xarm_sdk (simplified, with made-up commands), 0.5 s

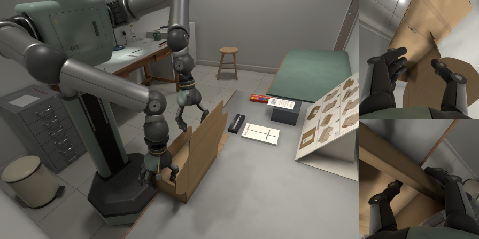R 616 -127 805, -6 -7 -100, -63 -77 10, 97, tips 0 -45 146, 23 20 147, 0 70 147, -23 48 147. L 618 86 926, 23 -13 -97, 76 64 9, 52, tips 0 36 145, 23 -34 147, 0 -34 147, -23 -35 147. Base. Camera 998 -395 1388, -56 60 -58, 77 64 -9
right.set_servo_cartesian([615.9, -126.8, 805.0, 174.5, 0.2, -39.5])
right.set_gripper_position(655)
right.move_thumb(0.0, -45.3, 145.6)
right.move_index(23.0, 20.4, 147.4)
right.move_middle(0.0, 69.6, 146.5)
right.move_ring(-23.0, 47.8, 146.6)
left.set_servo_cartesian([617.8, 86.2, 925.6, 174.5, 13.9, 129.0])
left.set_gripper_position(352)
left.move_thumb(0.0, 35.6, 144.8)
left.move_index(23.0, -34.0, 146.7)
left.move_middle(0.0, -34.3, 146.8)
left.move_ring(-23.0, -34.7, 146.8)
base.move(0.0, 0.0, 0.0)

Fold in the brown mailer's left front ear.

right.set_servo_cartesian([614.2, -129.3, 796.3, 172.8, 0.3, -39.7])
right.set_gripper_position(790)
right.move_thumb(0.0, -66.4, 141.3)
right.move_index(23.0, 17.4, 145.2)
right.move_middle(0.0, 69.1, 146.2)
right.move_ring(-23.0, 47.7, 146.7)
left.set_servo_cartesian([643.1, 102.6, 927.1, 185.9, 18.0, 150.8])
left.set_gripper_position(354)
left.move_thumb(0.0, 36.0, 144.9)
left.move_index(23.0, -34.0, 146.6)
left.move_middle(0.0, -34.6, 146.9)
left.move_ring(-23.0, -34.8, 146.5)
base.move(0.1, -0.1, 0.0)
